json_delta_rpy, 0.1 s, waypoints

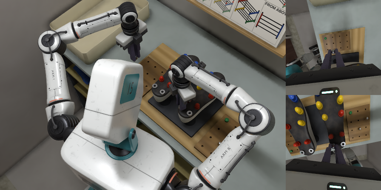R 392 -39 183, 0 0 -100, -57 -82 0, 16. L 493 237 215, 0 0 -100, 97 -24 0, 16. Base. Camera -190 -328 1344, 40 33 -85, 52 -85 -8

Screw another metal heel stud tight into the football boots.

{"right": {"position": {"x": 0.0, "y": 0.0, "z": 2.1}, "rotation": {"roll": 0.0, "pitch": 0.0, "yaw": -27.5}, "grip": 0.00}, "left": {"position": {"x": 0.0, "y": 0.0, "z": 6.0}, "rotation": {"roll": 0.1, "pitch": 0.1, "yaw": 0.1}, "grip": 0.00}}
